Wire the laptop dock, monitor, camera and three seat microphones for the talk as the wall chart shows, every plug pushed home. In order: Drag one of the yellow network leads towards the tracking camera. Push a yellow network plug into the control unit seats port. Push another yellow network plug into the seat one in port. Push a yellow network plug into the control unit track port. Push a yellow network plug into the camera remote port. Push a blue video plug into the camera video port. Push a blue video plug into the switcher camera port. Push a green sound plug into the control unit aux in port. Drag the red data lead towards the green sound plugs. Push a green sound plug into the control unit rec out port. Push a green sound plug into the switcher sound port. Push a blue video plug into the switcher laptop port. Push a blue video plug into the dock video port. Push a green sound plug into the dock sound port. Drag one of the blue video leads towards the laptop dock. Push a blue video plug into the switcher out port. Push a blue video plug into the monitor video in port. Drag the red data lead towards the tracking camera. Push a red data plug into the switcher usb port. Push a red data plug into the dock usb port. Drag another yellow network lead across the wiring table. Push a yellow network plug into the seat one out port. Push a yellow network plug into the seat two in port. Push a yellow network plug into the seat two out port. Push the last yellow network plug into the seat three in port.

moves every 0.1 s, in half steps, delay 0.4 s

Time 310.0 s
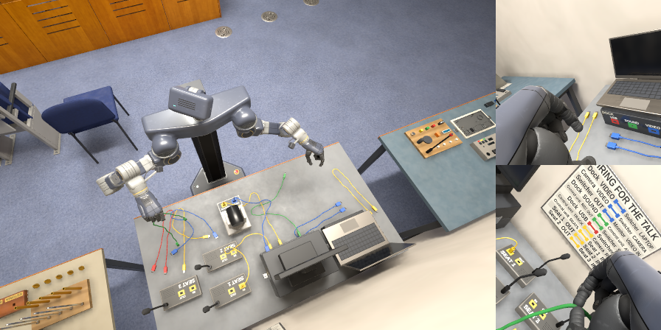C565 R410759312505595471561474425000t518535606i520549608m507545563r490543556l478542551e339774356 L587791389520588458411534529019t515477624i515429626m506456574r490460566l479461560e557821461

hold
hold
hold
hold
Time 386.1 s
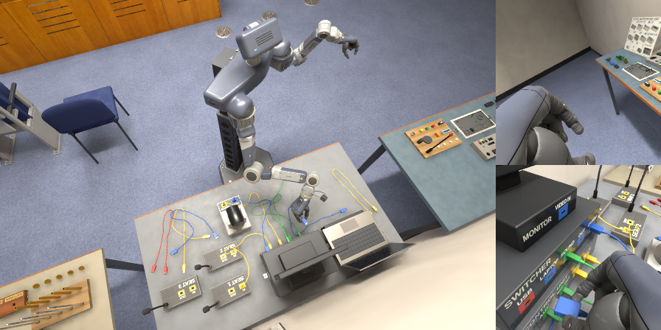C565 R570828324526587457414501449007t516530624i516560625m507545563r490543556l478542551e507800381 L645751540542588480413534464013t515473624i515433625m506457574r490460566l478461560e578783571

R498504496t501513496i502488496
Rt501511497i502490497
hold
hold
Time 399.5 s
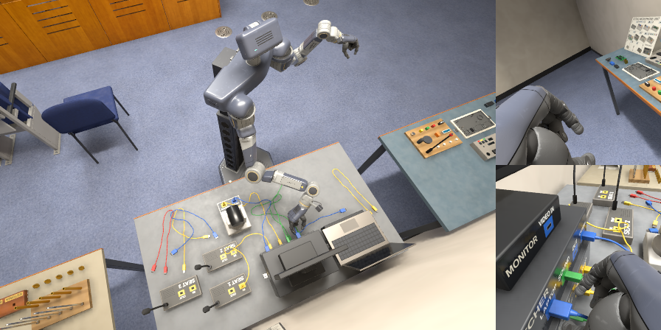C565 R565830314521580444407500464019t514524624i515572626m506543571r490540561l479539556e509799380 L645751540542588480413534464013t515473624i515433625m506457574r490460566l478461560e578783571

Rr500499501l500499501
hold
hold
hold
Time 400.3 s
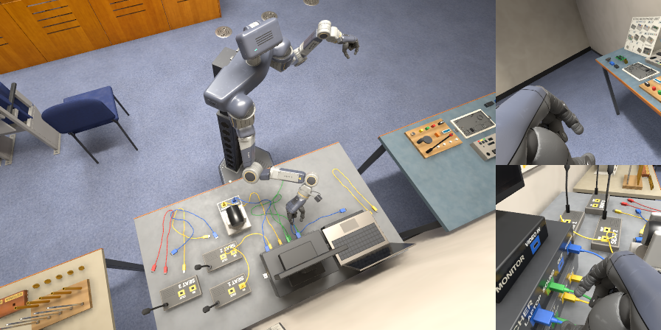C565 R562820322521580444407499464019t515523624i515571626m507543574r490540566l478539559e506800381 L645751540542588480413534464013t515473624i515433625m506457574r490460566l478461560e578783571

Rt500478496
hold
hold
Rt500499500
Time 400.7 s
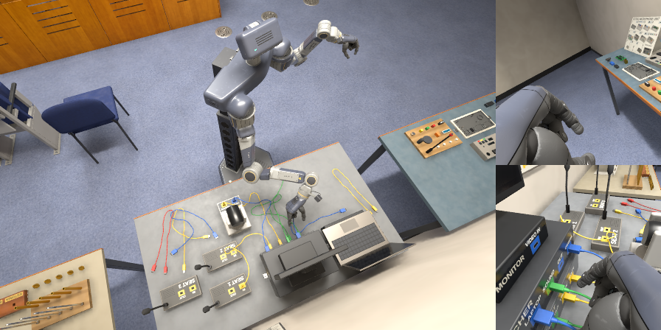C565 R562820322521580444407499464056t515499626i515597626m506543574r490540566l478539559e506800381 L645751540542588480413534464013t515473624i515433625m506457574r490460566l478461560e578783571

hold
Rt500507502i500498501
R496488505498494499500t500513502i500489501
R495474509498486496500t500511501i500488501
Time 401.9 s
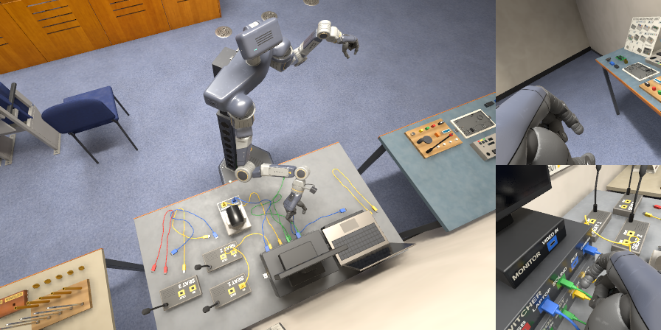C565 R563814326540577451420503440036t515510616i516579611m506543574r490540566l478539559e496804384 L645751540542588480413534464013t515473624i515433625m506457574r490460566l478461560e578783571

R535514520501446511500t500504499i500499499
R539518518500448516500t500502498i501494497m500500498r500500499l501500499
R546522516500448520500t500497500i500498500m499500500r499500500l501500500
R552528515497450523500t501501501m500500501e503472457
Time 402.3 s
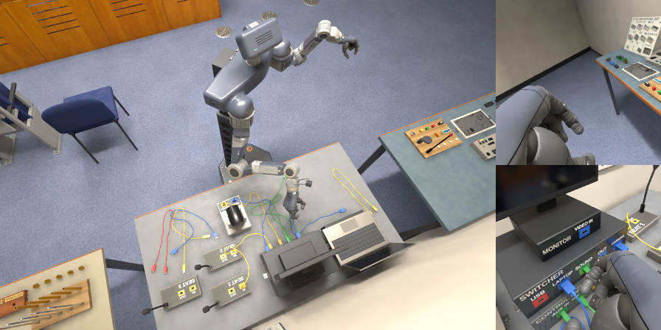C565 R569815332556578472452503412015t517525607i518566608m506543574r490540566l478539559e484808390 L645751540542588480413534464013t515473624i515433625m506457574r490460566l478461560e578783571

R555534515495452526500t500502500i500499500m500500501
R557538512495454529500t501510497i502491496m500500498r500500498l500500498
R563544511495454532500t500501500i500499500m500501500r501500500l500500501
R565552508493458535500t500500501i499503502m500500501l500500501
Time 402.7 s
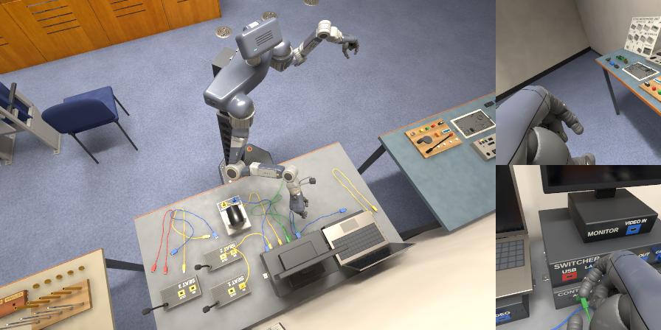C565 R578819336553585491485499401012t517526606i518564607m506543573r490540566l479539559e483806387 L645751540542588480413534464013t515473624i515433625m506457574r490460566l478461560e578783571

R566562506492460537500r500500501e573454458
R565574505489460537500e583456468
R557582502490466533500i500501500
R547590499492472527500
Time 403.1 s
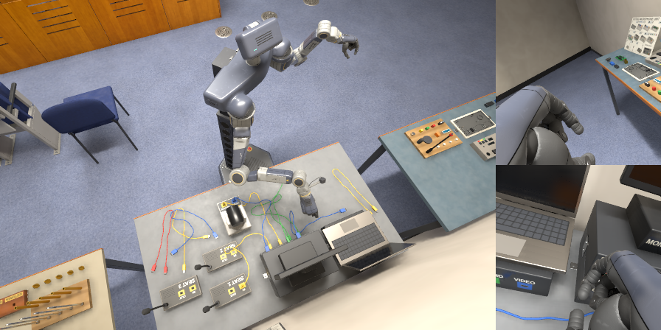C565 R592831339529596503524496403007t518530606i518562607m506544574r490540565l479539559e493795374 L645751540543588480413534464013t515473624i515433625m506457574r490460566l478461560e578783571

R530578498495484516500
R511558499
R500532500499500502500
R496512499
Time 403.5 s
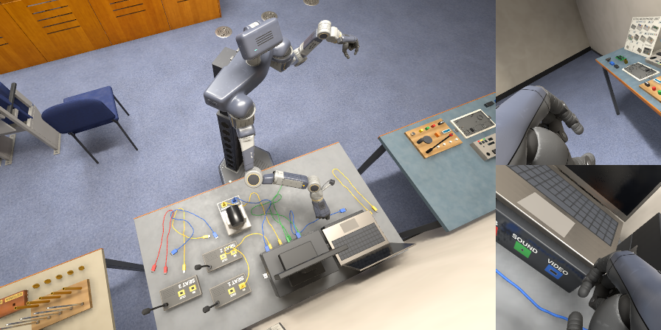C565 R603846339505600502547499412009t517530606i518565608m506543575r490540566l479539560e506789370 L645751540542588480413534464013t515473624i515433625m506457574r490460566l478461560e578783571

hold
hold
R500526497
R502552494e525502514
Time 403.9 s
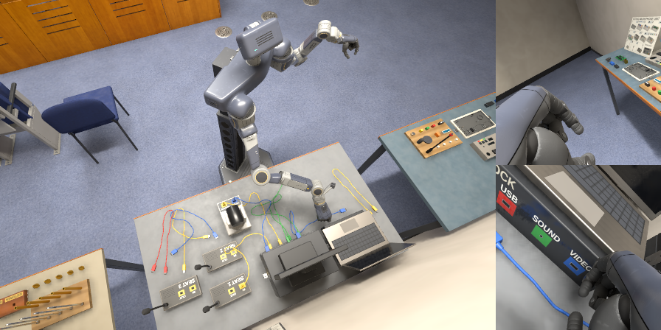C565 R606857339500600500551500414009t517530606i518565608m506543575r490540566l479539560e515789373 L645751540542588480413534464013t515473624i515433625m506457574r490460566l478461560e578783571

R502556494e526502515
R501544493e522502514
R500534497
R497524500
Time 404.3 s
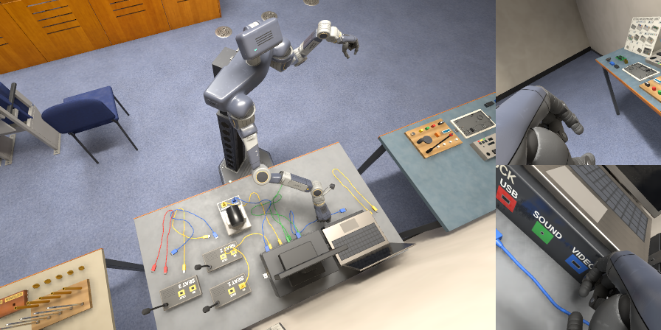C565 R606863338499600500551500414009t517530606i518565608m506543575r490540566l479539560e518790375 L645751540542588480413534464013t515473624i515433625m506457574r490460566l478461560e578783571

R497512500
hold
R497504500
Rt500499500
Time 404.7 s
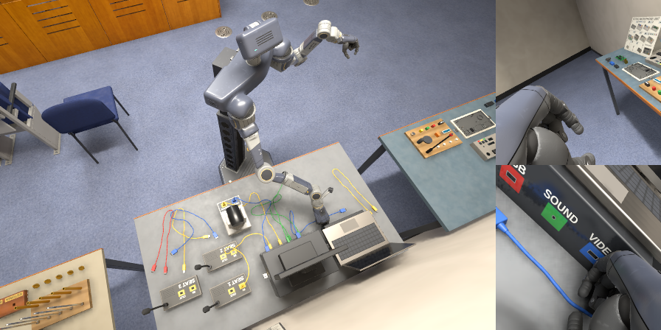C565 R607870337500600500551500414009t517530606i518565608m506543575r490540566l479539560e521790377 L645751540542588480413534464013t515473624i515433625m506457574r490460566l478461560e578783571

Rt500504500i500497501
Rt500505500i500496501
hold
Ri500496500
Ri500496500
Rt500501500i500496500
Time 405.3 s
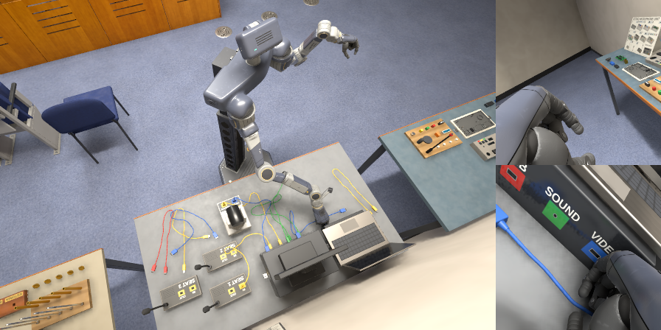C565 R607871337500600500551500414007t517531606i518563607m506543575r490540566l479539560e522790377 L645751540542588480413534464013t515473624i515433625m506457574r490460566l478461560e578783571

Rt500502500i500496501
Rt500502500i500496501
Rt500503500i500496501
Rt500503500i500496500
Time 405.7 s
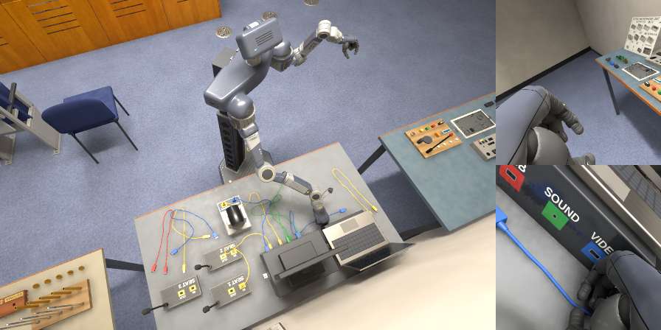C565 R607871337500600500551500414001t517535606i518559607m506543574r490540566l479539560e522790377 L645751540542588480413534464013t515473624i515433625m506457574r490460566l478461560e578783571

Ri500496500
Rt500503500i500496500
Rt500504500
Ri501496500
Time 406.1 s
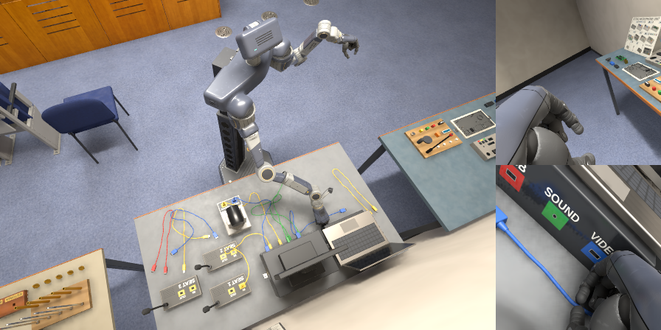C565 R607871337500600500551500414000t517537606i519555607m506543574r490540566l479539560e522790377 L645751540542588480413534464013t515473624i515433625m506457574r490460566l478461560e578783571

Rt500502498i500498499
Rt501504497i501495498m500500497r500500498l500500498
Rt501505497i501495497r500500497l501500497
Rm500500497
Rm500500497r500500497l501501497
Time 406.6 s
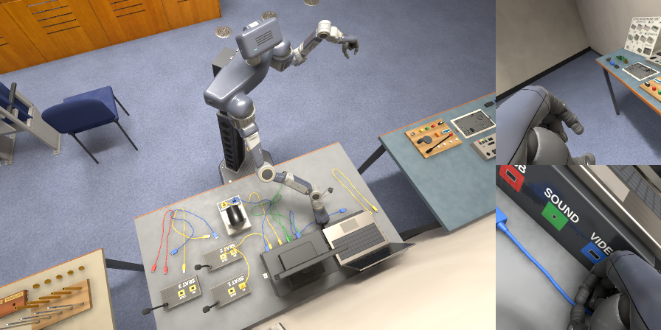C565 R607871337500600500551500414000t517539607i519553608m506543574r490540566l479539560e522790377 L645751540543588480413534464013t515473624i515433625m506457574r490460566l478461560e578783571

Rm500500497r500500497
Rm500500497l500500498
R495504503i501495498m500500497r500500497l500500498
R496496502t501509495i501492496m500500497l500500498
R496486502t501510495i501491495m500500497r500501498l500501498
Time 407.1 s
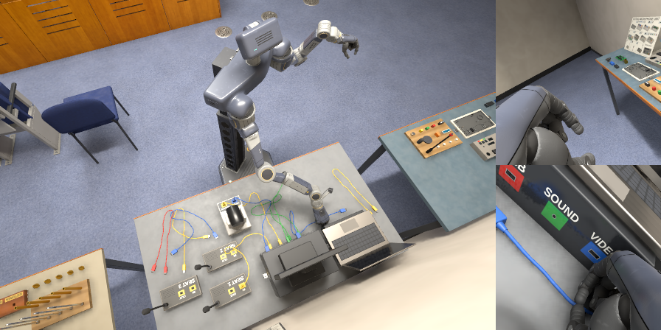C565 R607871337500600500551500414000t518538607i519553608m506543571r490540563l479539557e522790377 L645751540542588480413534464013t515473624i515433625m506457574r490460566l478461560e578783571

R497476500m500500497r500501498l500501498
R497470500m500501498
R497462500m500501498r500501498
R497452500l500501499
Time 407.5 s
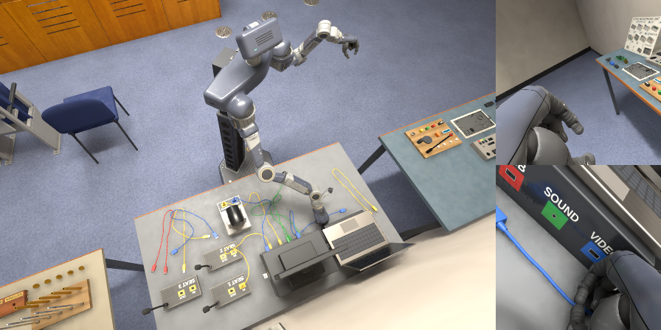C565 R607871337500600500551500414000t518538607i519553608m506543567r490540559l479540554e521791377 L645751540542588480413534464013t515473624i515433625m506457574r490460566l478461560e578783571

R497452500m500501499r500501499
R499460502r499502499e493486487
R499478502
R497492500
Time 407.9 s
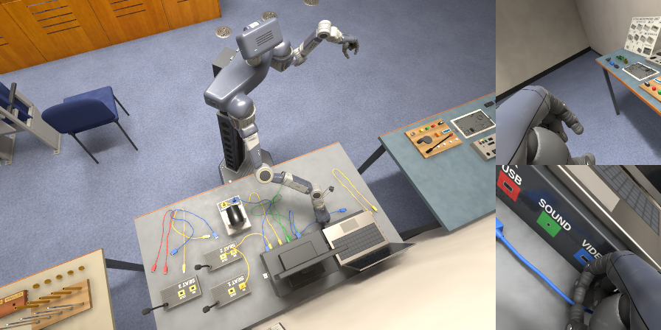C565 R607865337500600500551500414000t519539607i522553608m506544564r490541557l478541552e519790375 L645751540542588480413534464013t515473624i515433625m506457574r490460566l478461560e578783571

hold
hold
R474498510
R448496521
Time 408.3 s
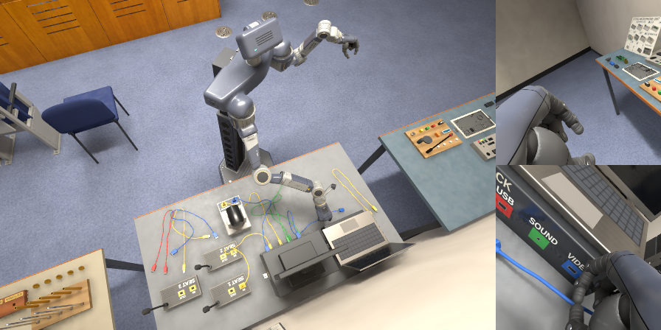C565 R607857337500600500551500414000t519539607i522553608m506545563r490543556l478542551e516788372 L645751540542588480413534464013t515473624i515433625m506457574r490460566l478461560e578783571

R432498528
R427504532e427528509
R431524530e435528515
R442542526e449530523
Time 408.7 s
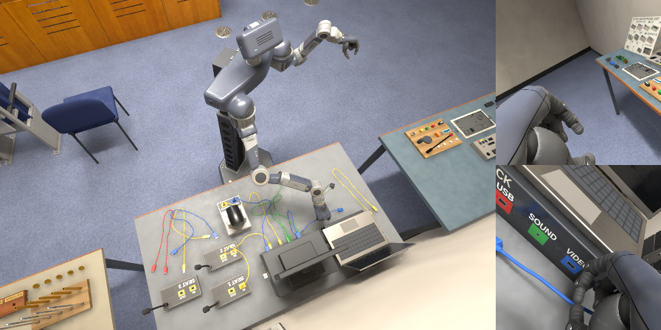C565 R603857339500600500551500414000t519539607i522553608m506545563r490543556l478542551e514789372 L645751540542588480413534464013t515473624i515433625m506457574r490460566l478461560e578783571

R458548521e466526524
R472538513e479516517
R485522506
hold
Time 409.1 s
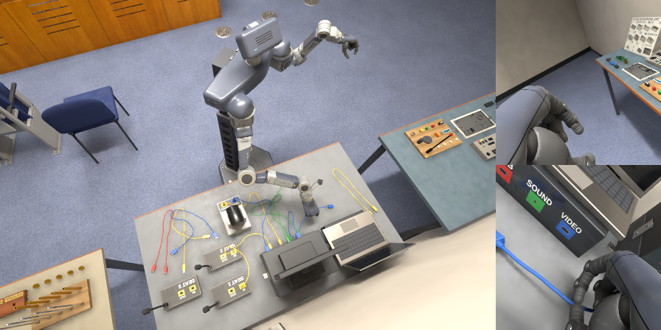C565 R589860345500600500551500414000t519539607i522553608m506545563r490543556l478542551e498796374 L645751540543588480413534464013t515473624i515433625m506457574r490460566l478461560e578783571

R497500500
hold
hold
Rt500508495i499493495m500500501r500500501
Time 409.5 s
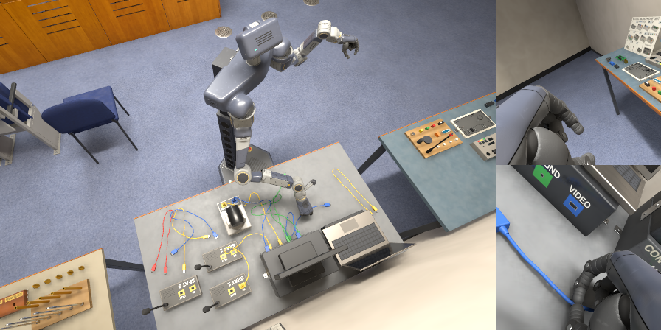C565 R584867348500600500551500414000t519539607i522553608m506545563r490543556l478542551e493800378 L645751540542588480413534464013t515473624i515433625m506457574r490460566l478461560e578783571

Rt499499498i498501498m500499505r500499502l500500502
Rt498490501i495513500m500498508r500498505l501497505
Rt498486501i495517500m500500506r500498508l501496506
Rt499486502i496515501m500500506l501498506
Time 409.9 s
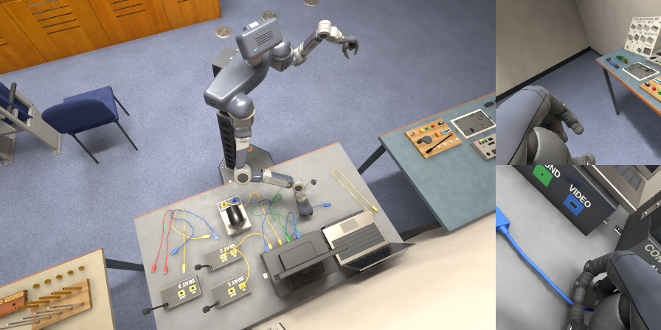C565 R584867348500600500551500414000t519539607i522553608m506545563r490543556l478542551e493800378 L645751540542588480413534464013t515473624i515433625m506457574r490460566l478461560e578783571

Rt500493500i499507500m500500505r500499505
Rt500498499r500500502
hold
Rr500500501l500500501
